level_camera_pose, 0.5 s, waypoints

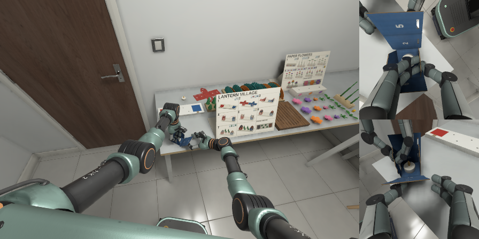R 73 751 458, -67 55 49, 58 -2 82, 50, tips 0 -34 146, 12 33 147, -12 33 146. L -23 737 459, 8 99 -11, -60 -5 -80, 0, tips 0 7 144, 12 -6 146, -12 -4 146. Base. Camera 795, 0 77 64, 100 0 0
R518688365433555549558498582050t500500500i500500500m500500500 L494684365508599489440495420000t500500500i500500500m500500500 B500500500

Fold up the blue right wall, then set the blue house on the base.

R515689367432553550560501580050i500499500m500499500 L494684365508599488440495420000t500487493i500513494m500509496 B500499500
